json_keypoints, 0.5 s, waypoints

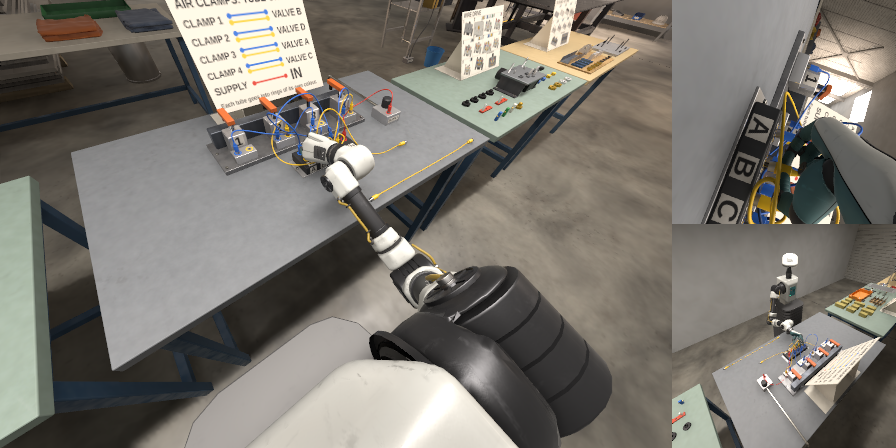R 617 -386 58, 75 -54 -38, 59 80 4, 1, tips 17 34 106, 19 57 108, 7 45 63, -10 44 56, -22 42 51. Base. Camera 100 -49 504, 44 -38 -82, -59 -80 6
{"arm": {"points": [526.4, -321.5, 103.8, 610.4, -394.7, 58.1, 623.2, -377.5, 58.9], "thumb": [16.7, 34.3, 106.1], "index": [18.9, 56.6, 107.9], "middle": [6.8, 44.9, 62.7], "ring": [-10.3, 43.6, 55.5], "little": [-21.8, 41.7, 50.7]}, "base": [0.0, 0.0, 0.000]}

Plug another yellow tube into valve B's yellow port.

{"arm": {"points": [526.4, -323.3, 90.2, 610.5, -396.0, 43.8, 622.4, -379.9, 44.6], "thumb": [19.5, 53.5, 95.1], "index": [22.5, 38.3, 95.5], "middle": [6.8, 44.9, 62.8], "ring": [-10.4, 43.7, 55.1], "little": [-21.7, 41.7, 50.5]}, "base": [0.1, 0.1, 0.000]}
